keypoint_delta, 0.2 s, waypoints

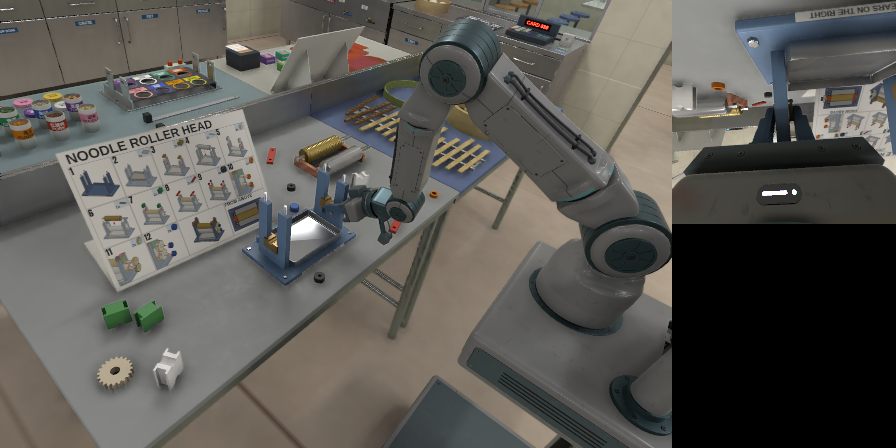R 72 630 851, -65 52 56, -65 0 -76, 25. Base. Camera 717, 8 63 77, 99 -12 0

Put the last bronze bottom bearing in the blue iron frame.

R500516501499506494505506500 B500500500
